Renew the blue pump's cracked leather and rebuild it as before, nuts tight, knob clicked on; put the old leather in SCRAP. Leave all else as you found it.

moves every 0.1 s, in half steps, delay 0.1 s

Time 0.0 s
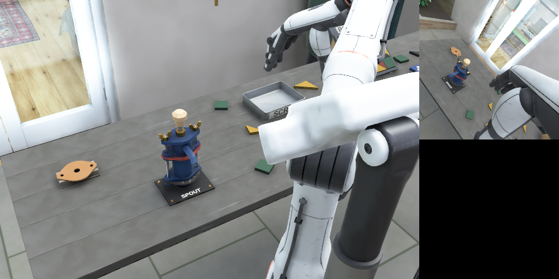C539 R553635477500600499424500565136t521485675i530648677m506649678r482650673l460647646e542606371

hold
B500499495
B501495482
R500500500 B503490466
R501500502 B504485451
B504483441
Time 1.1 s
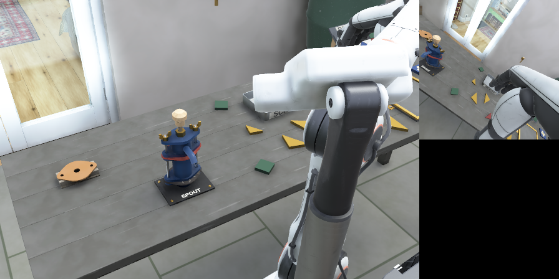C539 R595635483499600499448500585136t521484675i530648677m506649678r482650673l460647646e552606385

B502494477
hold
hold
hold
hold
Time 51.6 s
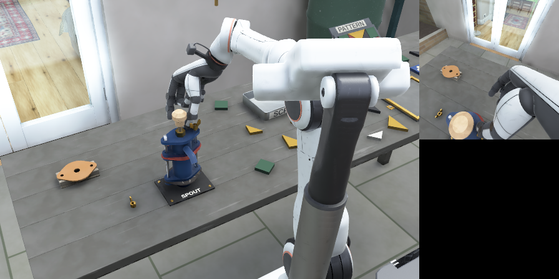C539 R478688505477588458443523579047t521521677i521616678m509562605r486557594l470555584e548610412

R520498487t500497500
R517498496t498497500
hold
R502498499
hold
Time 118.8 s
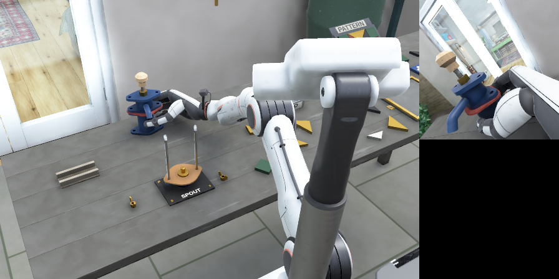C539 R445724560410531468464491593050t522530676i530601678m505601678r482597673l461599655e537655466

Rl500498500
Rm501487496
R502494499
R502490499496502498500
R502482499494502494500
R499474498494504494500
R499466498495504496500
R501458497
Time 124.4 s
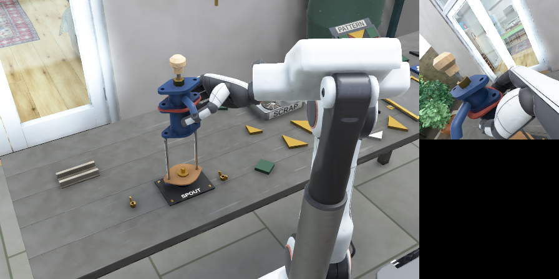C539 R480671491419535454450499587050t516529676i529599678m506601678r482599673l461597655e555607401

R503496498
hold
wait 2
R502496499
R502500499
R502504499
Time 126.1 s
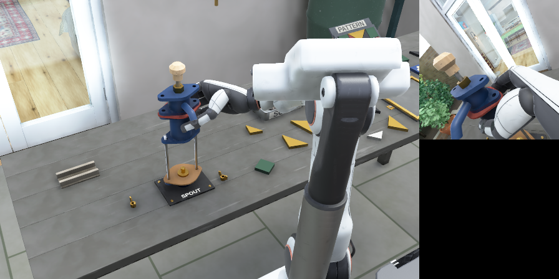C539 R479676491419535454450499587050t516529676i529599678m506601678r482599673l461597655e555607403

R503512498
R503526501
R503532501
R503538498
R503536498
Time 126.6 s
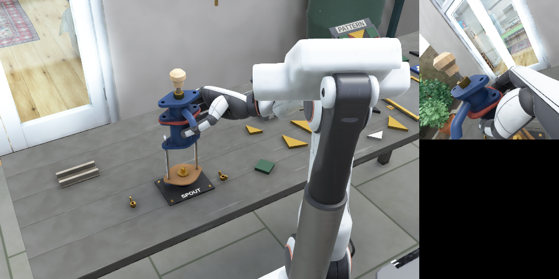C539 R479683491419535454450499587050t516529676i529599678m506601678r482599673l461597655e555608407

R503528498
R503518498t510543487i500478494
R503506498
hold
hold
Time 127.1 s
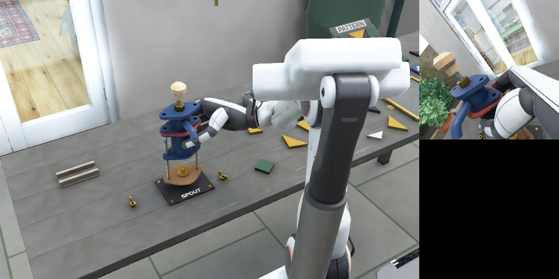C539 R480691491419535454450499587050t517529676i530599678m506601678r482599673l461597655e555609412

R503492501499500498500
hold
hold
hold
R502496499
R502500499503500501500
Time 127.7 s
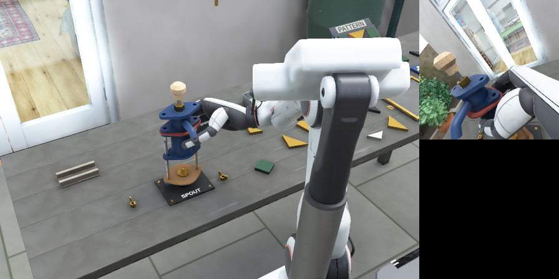C539 R480691491419536453450500587050t517529676i530599678m506601678r482599673l461597655e554609412

R502504499
R502502499
R502502499
R503502498
R503504498
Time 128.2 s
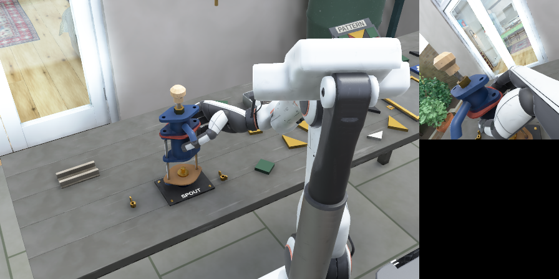C539 R479693491419536454450499587050t517529676i530599678m506601678r482599673l461597655e554610413

R503504501
R503504501
R503502498
R503502498
R502506499t507543487
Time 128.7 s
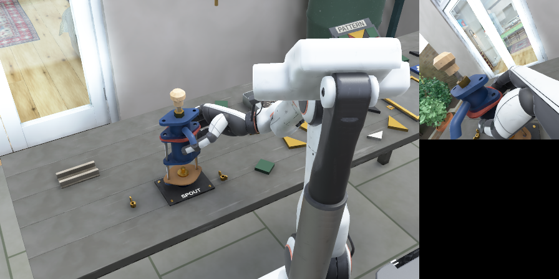C539 R479697491419536454450499587050t518529676i530599678m506601678r482598673l461597655e554610416

R502504499
R503504498
R504504500
R503504501
R502502499
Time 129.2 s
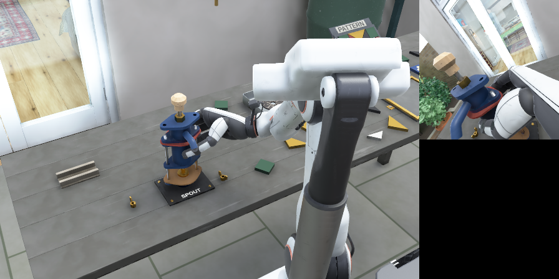C539 R480700491419536454450499587050t517529676i530599678m506601678r482599673l461597655e554611418

R502502499
R503502498
R504504500
R504504500500502500500
R502504499
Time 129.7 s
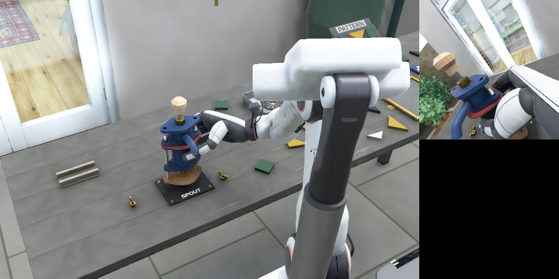C539 R480702491419536454450499587050t517529676i530599678m506601678r482599673l461597655e554612420

R502504499
R503502501
R504498500
hold
hold
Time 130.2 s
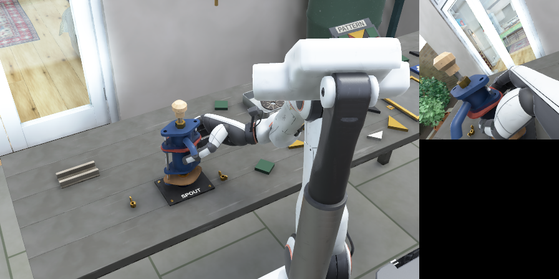C539 R480705491418536454451499587050t517529676i530599678m506601678r482599673l461597655e554612421

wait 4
R503490501
hold
hold
hold
R504496500
R504498500
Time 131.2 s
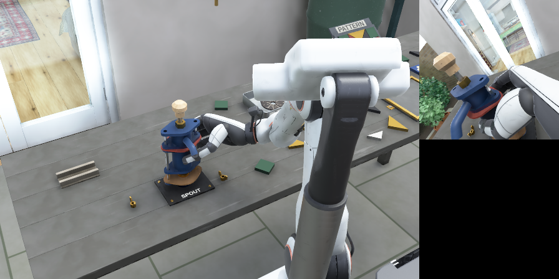C539 R479705491418536455451499587050t517529676i530599678m506601678r482599673l461597655e554612421

R504500500
R503500501
R503502501
R504500500
R504496500
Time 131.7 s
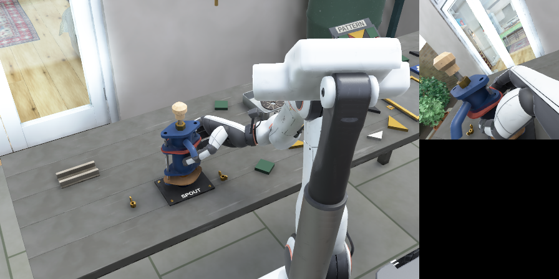C539 R479707491418536454451499587050t517529676i530599678m506601678r482599673l461597655e554613423

hold
hold
R504502500
R504510500
R503514501
R503510501
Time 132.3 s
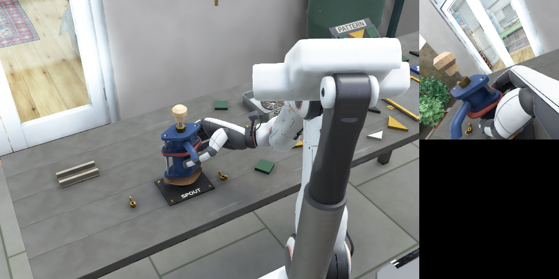C539 R480709491418536454451499587050t517529676i530599678m506601678r482599673l461597655e554613424

R504508500
R504506500
hold
hold
R502502499t505533492i499483496m500490497r501495499
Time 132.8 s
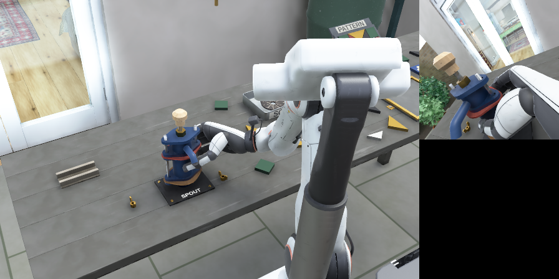C539 R480712491418535455451498587050t518529676i530599678m506601678r482599673l461597655e554615427

Rt502511498i500494499m500497499r500498500
Rt500499500i500501500m500501500r500501500l500501500
Rt500499500i500501500m500501500r500502500l500502500
R502500496t500499500i500502500m500502500r500502500l500503500
Rt500499500i500502500m500502500r500503500l500503500
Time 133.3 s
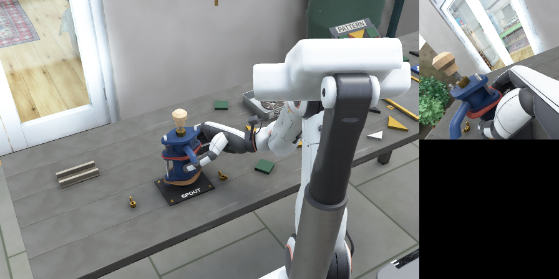C539 R480712491418536455451498587055t518526676i530601678m506603678r482601674l461599655e554615427

Rt501496500i500506500m500506500r500507500l500507500
R504500500498500501500t502492500i500511500m500510500r500513499l500515500
R513496506500498504500t503489500i500515500m500514500r500515499l500518500
R526492512504496507500t502490500i500512500m500511500r500513499l500516499
R537488517505496508500
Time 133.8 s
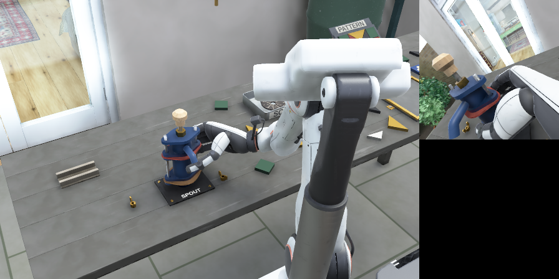C539 R482712493418534454450496586082t520515677i530617678m506618678r482618673l461620655e555616429

R545486521504496509500t501498500l500504500
R557482530503496508500
R566478536
R556480531
R539484520
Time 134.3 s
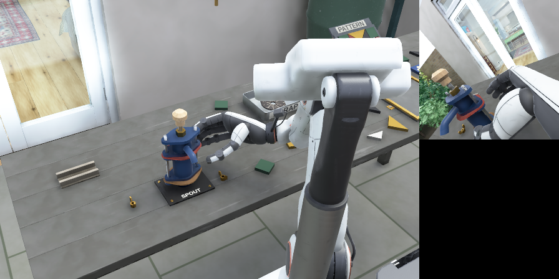C539 R497707501417531453448492585086t521513676i530620678m506620678r482621672l461624655e561619434

R517492508
R506496501
hold
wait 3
R499500498
hold
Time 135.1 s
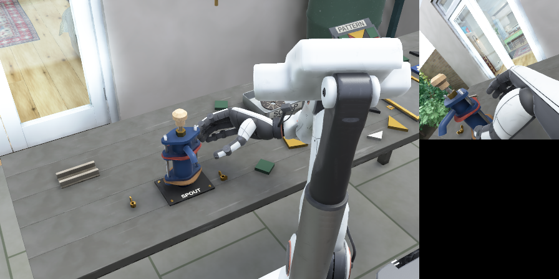C539 R499706502417531453448492585086t521513676i530620678m506620678r482621672l461624655e562619434

R499498498
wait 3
Rt500497501i499505501m500493498r500498500
Rt500488501i496514501m500473485r500478494l500493501
Rt500479500i493522499m502448455r502446469l506455492
Rt500477498i493520498m503454443r503444442l510432462
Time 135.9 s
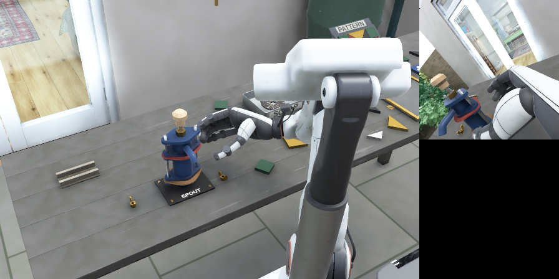C539 R499706502417531453448492585089t521504678i528630679m506598668r482605668l461618656e562619434

Ri495514497m503476449r503465439l507448438
Rt500493498m501494473r502489462l502480447
Rm500499488r501498486l499500469
Rl501500492
Rm500500499r500501493l501501494
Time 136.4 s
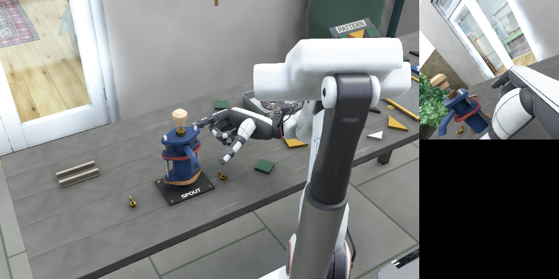C539 R499706502417531453448492585099t521485675i521649676m509562606r486556600l469555588e562619434

hold
Rl500500498
Rt500507502i500492502l500500499
R502502496504500495500t500514502i500486502
R506504494507498488500t500517501i500483501
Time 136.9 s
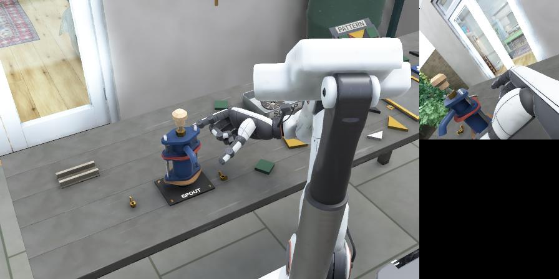C539 R499706502418531453448492585093t521488676i521643677m509562606r486557594l470555585e562619434

R509508492511496481500t500512500i500488500
R510512489517494475500t500510500i500489500
R510514489518492472500t500512500i500488500
R510514489518492469500t500513500i500488500
R511514488518494469500t500511500i500488496
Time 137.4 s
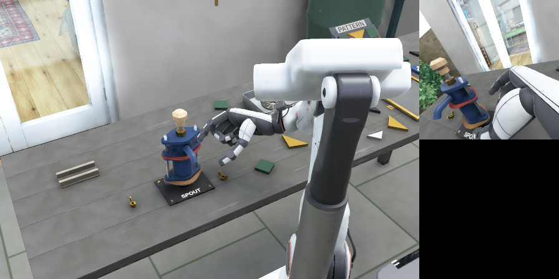C539 R502711500431556455442493581056t521513677i521618678m509562606r486557594l470556584e560614426

R510514486519494471500t500509497i500488488
R511514488519492471500t500509491i501488481
R510514489518492469500t501510483i500496491
R510516489518494469500t501506487i501498493
R510516486519494471500t501503491
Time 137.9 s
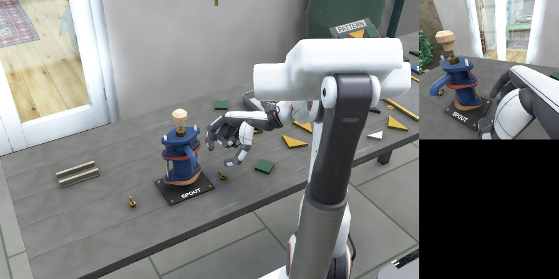C539 R506717497450577461436496577033t522528664i522604662m509562606r486557594l470556584e558611417

R510524486519492471500t501506494i501494495
R507534488517492475500t500502496i500500499
R505542492511496484500t501500498
R502544496t500498500
R502530499
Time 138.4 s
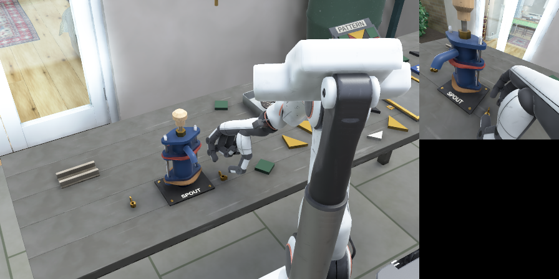C539 R509726495469591471431500573029t523531656i523602658m509562606r486557594l470556584e556609410

hold
hold
hold
hold
R500518500
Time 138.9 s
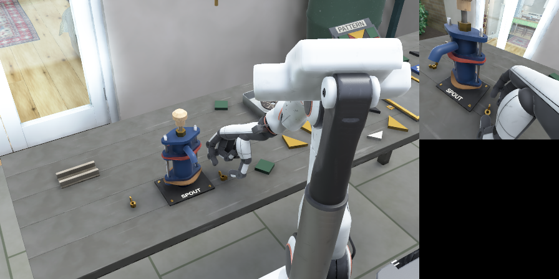C539 R509729495469591471432500573030t523531656i523602658m509562606r486557594l470556584e556609412

R500536500t501503498i501497498
R499540498t501505498i501495498
R502530499
R502516499502500499500t500505500i500495500
Rt500505500i500495500
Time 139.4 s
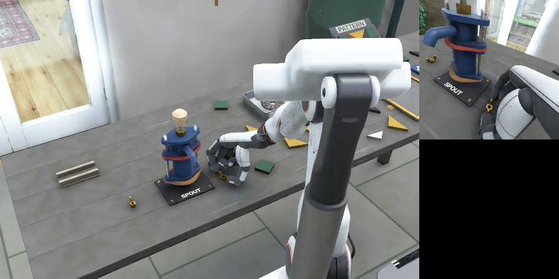C539 R509737495469590470431500573023t524536654i524598656m509562606r486557594l470556584e556611417

hold
Ri501495500
Rt500498500i500499500
Rt500500499i500497499m500500497r500501497l501500498
R502496499t500503498i500497498m500499495r500500496l501501496
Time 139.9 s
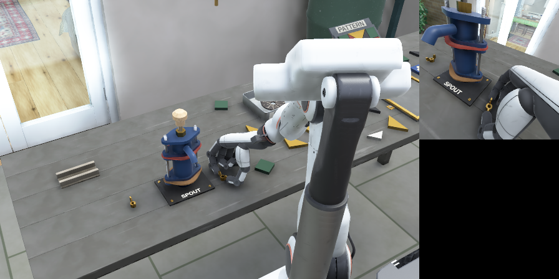C539 R509737495469591471431500573019t524538655i524594657m509562605r486557594l470556584e556611417

R501480497r500500496
R499458498t501505499i501496499m500500495r500500496l501501496
R497432499500498500500m500500495r500500496l501501497
R496414500500494500500m500500496r500501496l501501497
R494402499499494503500m500500496r500501496l500501497
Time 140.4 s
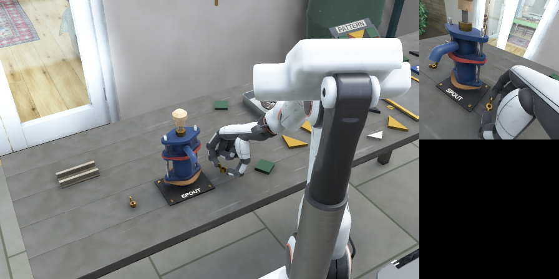C539 R509727495470591471431500572016t524539654i525593656m509561597r486557587l470557578e556609412

R494398499499494503500i500495498m501500496r500501496l500500497
R496398498498494501500m501500496r499501496l500501497
R494396499498494501500m500501496r499501496l500501497
R494398499498494501500
R493398500498492501500m500502498r500502498
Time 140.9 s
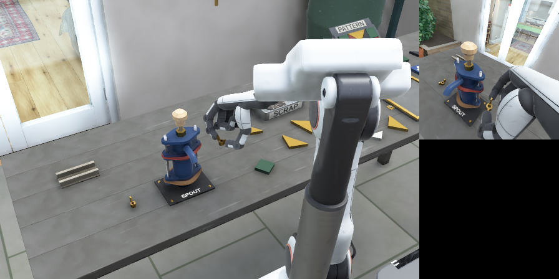C539 R507699495470591470427499569017t524539654i524592656m509562591r486559581l469559573e556607399

R487404501498492501500
R474410505497494502500
R450450511
R430490517498498501500
R440518510
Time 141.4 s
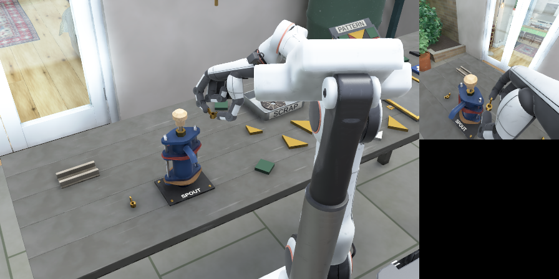C539 R497680498472590468424500565017t524539654i524592656m509564589r486560580l469559573e555607399

R465524501
R488518496
hold
hold
hold
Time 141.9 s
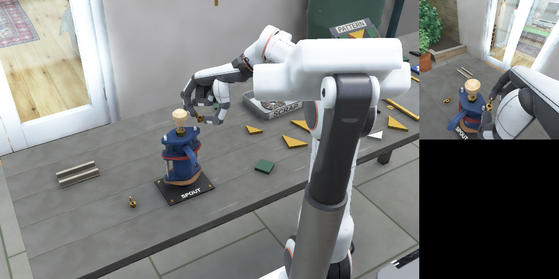C539 R492683498471590468424499565017t524539654i524592656m509564589r486560580l469559573e554607400

R502500499501500502500
hold
R498500497
R494502494
R493504493500502500500
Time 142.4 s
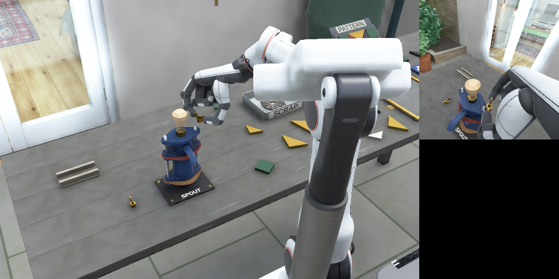C539 R492684497471590468424498565017t524539654i524592656m509564589r486560580l469559573e554607400

R494504494
R492502495
R492502495
R494504494
R495506496499502503500
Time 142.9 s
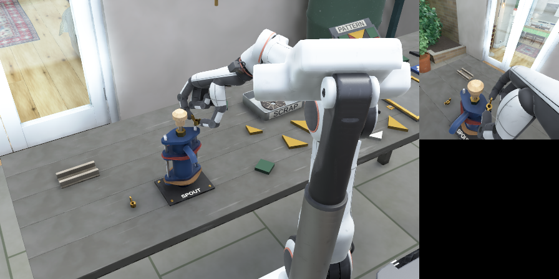C539 R490685496470590468425498566017t524539654i524592656m509564589r486560580l469559573e554607399

R498508497
R501510497500500500500
R502508499
R500508500
R500508500
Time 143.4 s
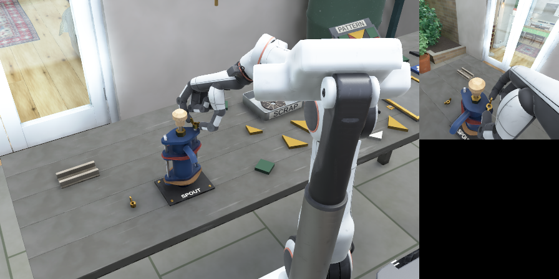C539 R489688496470590468425498566017t524539654i524592656m509564589r486560580l469559573e554607399

hold
hold
R502498499
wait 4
R502500499
hold
hold
R502498499t500503499i501497499
Rt500501500i500499500
Rt500499500i500501500
R502498499t500499500
Rt500498500i500502500
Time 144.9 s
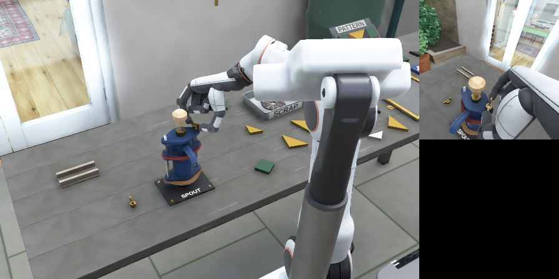C539 R489688496470590468425498566020t524538654i524594656m509564589r486560580l469559573e554607400

Rt500497500i500502500
R502498499t499494500i499506500m500499502r500499502l500499502
Rt496490509i497511508m500499508r500496504l500498505
R496498500497498495500t496489516i497515518m500499508r500498508
R489496502494496490500t498487519i499510518m499500509r500499506l501498508
R482494505489492486500t502491512m499500508r500500504
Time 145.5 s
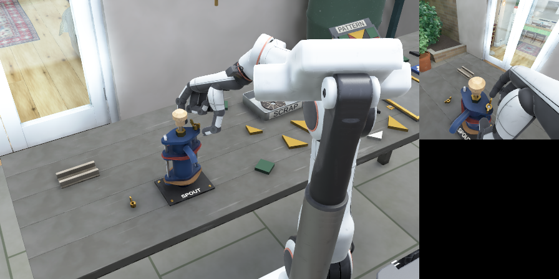C539 R488688496473590465424503565043t520523671i521611674m509562598r486557587l469556579e553607402

R477494508486488483500t501496505i500505504m500500506r500500503l501499505
R472494508484486479500m500500504r500500503
R471494507485488481500t500499501r500500503l500500502
R470496509492492488500t500498501r500500503
R468500513497498495500r500500503
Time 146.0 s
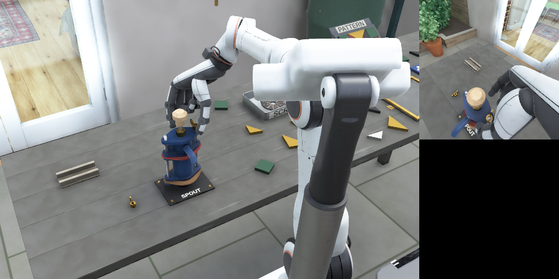C539 R482687498492588453420523555052t523516677i521616678m509562605r486557592l469555584e547611415

R465500515l501500500
R464502518501504502500t497502500
R476500525501506502500t499501500
R491498530501506502500
R504498533501506502500
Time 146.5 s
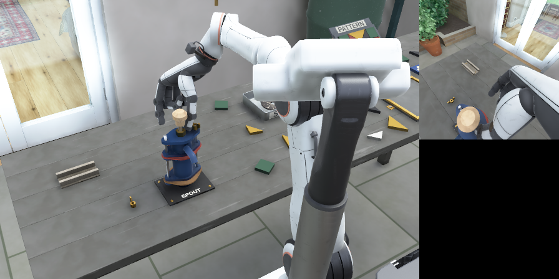C539 R474687503492588452422524557052t522516677i521616678m509562605r486557594l470555585e544613421

R519498530501506502500
R532498524501506502500t497501499
R540500515501506502500
R542500502500506500500t496499499
R538498490500504500500
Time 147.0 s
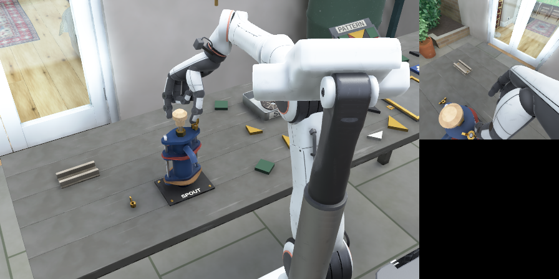C539 R481687510488588453426523562048t522520676i521616678m509562605r486557594l470555585e546614423

R530498476500504500500t497496500
R518498469500504500500t498494500
R504498466500506500500t500495501
R488498467500506500500t501495501
R474500474500504500500t503496501
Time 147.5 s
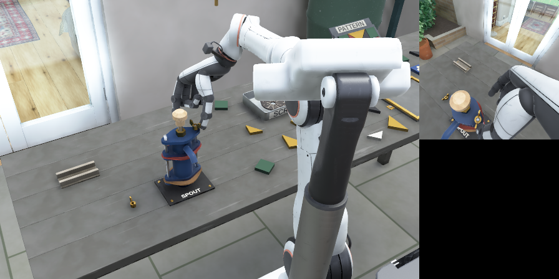C539 R485687503485588454429523566052t517516676i521616678m509562605r486557594l470555585e549610415

R466500484500504500500
R464498499500506500500t505500500
R467496512500506500500t505502500
R475498523500506500500t505505500
R487500532500506500500t503507500
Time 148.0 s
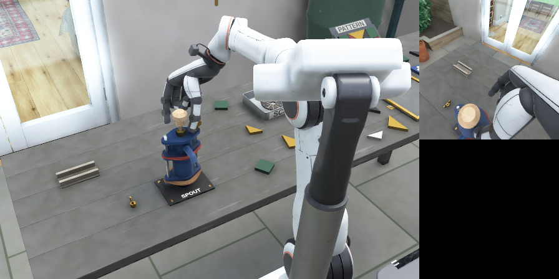C539 R476687504484587454432524569058t523510677i521616678m509562605r486557594l470555585e546611416

R504498536501506502500t501508500
R519500533501506502500t499508500
R533500522503506501500t497506500
R538500511502506499500t495504500
R525498503t494502500
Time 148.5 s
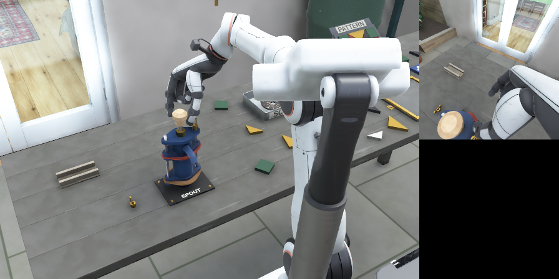C539 R480688511481588456436523573048t526520677i521616678m509562605r486557594l470555585e546612419

hold
Rt496498500
Rt497496500
hold
Rt499495500
R511498495t500494500
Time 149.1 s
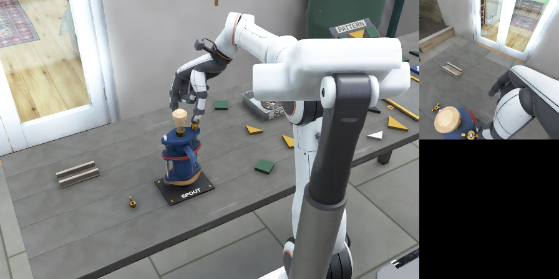C539 R482688511481588456436523573047t520521677i521616678m509562605r486557594l470555585e547612419

R527498490501502502500
R531498482499506503500t500494499
R526498474498506501500t500494499
R513498468500506500500t500494500
R496498467502506499500t501495500
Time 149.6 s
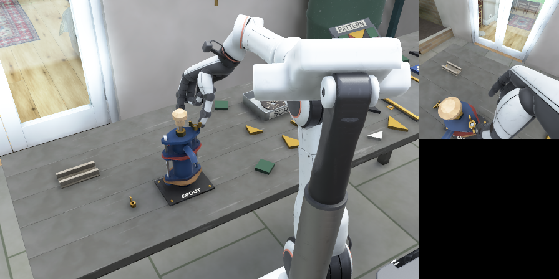C539 R487688508479587456438523575050t520518676i521616678m509562605r486557594l470555585e550610414

R482498471500504500500
R471498481500504500500t503498500
R465500494500506500500t503500501
R466498506500506500500t504502501
R471498518500506500500t504504501
